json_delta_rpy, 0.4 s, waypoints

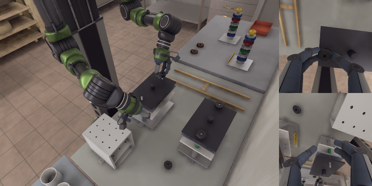R 474 -228 216, -7 25 -97, -90 -44 -5, 44, tips 0 -31 146, 12 30 147, -12 30 146. L 407 52 220, 0 3 -100, 4 -100 -3, 27, tips 0 22 145, 12 -22 146, -12 -22 146. Base. Camera 784 -499 800, -49 48 -73, 77 64 -9

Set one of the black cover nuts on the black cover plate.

{"right": {"position": {"x": -0.1, "y": 0.2, "z": 0.0}, "thumb": {"thumb_x": 0.0, "thumb_y": -0.7, "thumb_z": -0.1}, "index": {"index_x": 0.0, "index_y": 0.1, "index_z": -0.1}, "middle": {"middle_x": 0.0, "middle_y": 0.1, "middle_z": -0.1}}, "left": {"position": {"x": 0.1, "y": 0.2, "z": -5.9}, "rotation": {"roll": -0.1, "pitch": 0.4, "yaw": 0.0}, "grip": 0.10, "thumb": {"thumb_x": 0.0, "thumb_y": -13.3, "thumb_z": -4.1}, "index": {"index_x": 0.0, "index_y": 11.1, "index_z": -3.7}, "middle": {"middle_x": 0.0, "middle_y": 12.8, "middle_z": -4.0}}, "base": {"forward": 0.2, "left": -0.1, "turn_left": 0.0}}
